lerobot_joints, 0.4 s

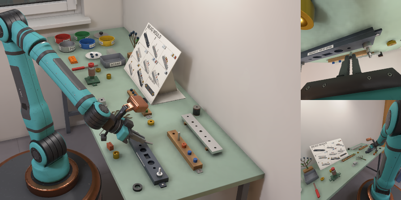R joints 53 -18 139 66 42 -97, 447 -292 54, 79 -4 -62, 5 100 0, 9. Camera 130 -1571 1050, 23 82 -52, 97 -26 1
{"j1.pos": 53.3, "j2.pos": -18.0, "j3.pos": 139.3, "j4.pos": 66.4, "j5.pos": 41.5, "j6.pos": -96.8, "grip.pos": 8}

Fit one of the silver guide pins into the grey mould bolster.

{"j1.pos": 46.6, "j2.pos": -17.2, "j3.pos": 129.4, "j4.pos": 30.0, "j5.pos": 47.6, "j6.pos": -60.5, "grip.pos": 0}
